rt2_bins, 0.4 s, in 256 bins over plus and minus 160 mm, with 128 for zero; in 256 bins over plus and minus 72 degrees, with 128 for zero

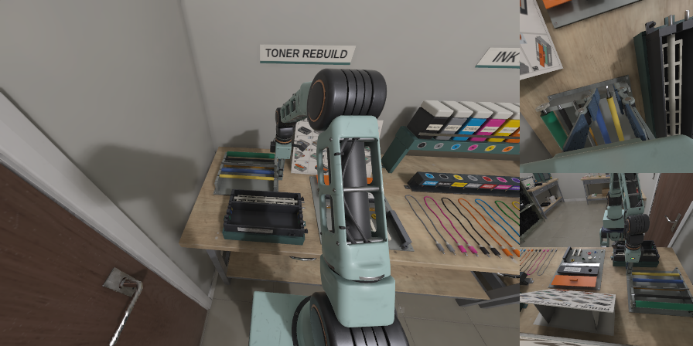R 585 94 988, -1 -1 -100, -100 0 1, 34. Base. Camera 1 142 1561, 71 6 -70, 8 -100 0

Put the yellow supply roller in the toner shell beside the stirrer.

0 127 128 112 129 127 128 224 128 128 128
